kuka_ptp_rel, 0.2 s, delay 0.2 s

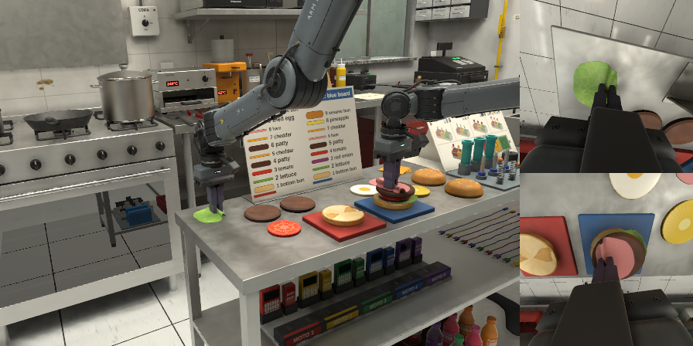R joints -13 9 -35 103 -6 -87 33, 276 -66 878, 0 1 -100, 15 -99 -1, 4. L joints 22 7 5 49 -14 -71 6, 522 330 819, 0 0 -100, 1 -100 0, 7. Torso joints 630. Base. Camera -453 735 1246, 83 -46 -30, -50 -87 -3

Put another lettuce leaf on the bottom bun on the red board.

R: GRIP(39.8)
L: PTP_REL {A1 -3.07, A2 -1.57, A3 1.57, A4 9.61, A5 -1.43, A6 -6.44, A7 0.85}
L: GRIP(3.9)
